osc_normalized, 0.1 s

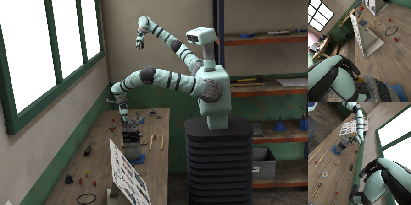R 440 -439 551, 9 -3 -100, 34 94 1, 12, tips 14 22 91, 14 57 92, 6 36 63. L 501 152 224, 1 0 -100, 39 -92 0, 12, tips 14 -22 90, 15 -56 91, 5 -36 62. Base. Camera 191 1995 886, 7 -96 -28, -100 -5 -7

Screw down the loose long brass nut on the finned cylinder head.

[0.000, 0.000, 0.000, 0.000, 0.000, 0.000, 0.71, 0.000, 0.000, 0.000, 0.000, 0.000, 0.000, 0.000, 0.000, 0.000, 0.002, -0.003, -0.001, 0.002, -0.002, 0.316, 0.70, 0.000, 0.000, 0.000, 0.000, 0.000, 0.000, 0.000, 0.000, 0.000, 0.000, 0.000, 0.000]
